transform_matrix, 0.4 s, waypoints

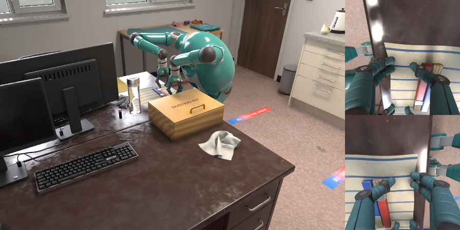R 358 -15 17, 0 0 -100, -100 4 0, 30, tips 0 -24 145, 12 24 146, -12 24 146. L 366 146 17, 0 0 -100, 100 -5 0, 31, tips 0 24 145, 12 -24 146, -12 -24 146. Base. Camera 1302 1485 810, -49 -71 -51, -83 56 1
right matrix: -0.039 -0.999 -0.003 0.358 -0.999 0.039 0.000 -0.015 0.000 0.003 -1.000 0.017; gripper: 0.030; thumb: 0.000 -0.024 0.145; index: 0.012 0.024 0.146; middle: -0.012 0.024 0.146
left matrix: 0.052 0.999 0.005 0.366 0.999 -0.052 -0.004 0.146 -0.004 0.005 -1.000 0.017; gripper: 0.031; thumb: 0.000 0.024 0.145; index: 0.012 -0.024 0.146; middle: -0.012 -0.024 0.146
base: 0.000 0.000 0.000

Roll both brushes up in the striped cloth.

right matrix: -0.040 -0.999 0.001 0.359 -0.999 0.040 -0.002 -0.015 0.002 -0.001 -1.000 0.014; gripper: 0.027; thumb: 0.000 -0.024 0.146; index: 0.012 0.023 0.147; middle: -0.012 0.023 0.147
left matrix: 0.053 0.999 0.006 0.367 0.999 -0.053 -0.005 0.146 -0.005 0.007 -1.000 0.016; index: 0.012 -0.024 0.147; middle: -0.012 -0.023 0.146
